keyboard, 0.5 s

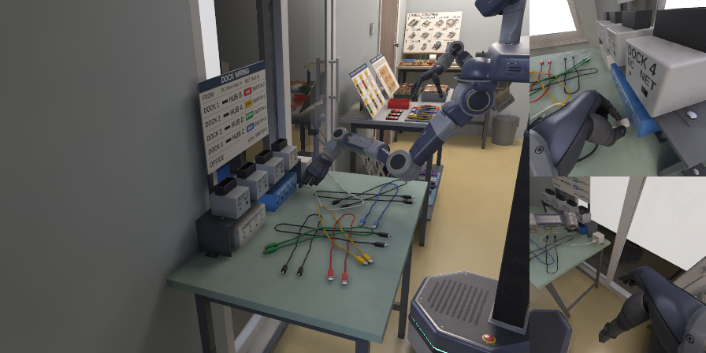R 706 442 1931, -7 93 -37, -98 -1 17, 96, tips 15 -12 123, 21 106 124, 4 106 125, -13 107 122, -28 104 102. L 109 680 1555, -51 84 19, 42 4 91, 2, tips 15 -36 124, 16 -60 125, 7 -45 62, -10 -43 55, -22 -42 50. Base. Camera 714, -2 38 92, 100 6 0

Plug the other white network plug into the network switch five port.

L> x2 thumb 1 -10 -6 index 2 10 -6
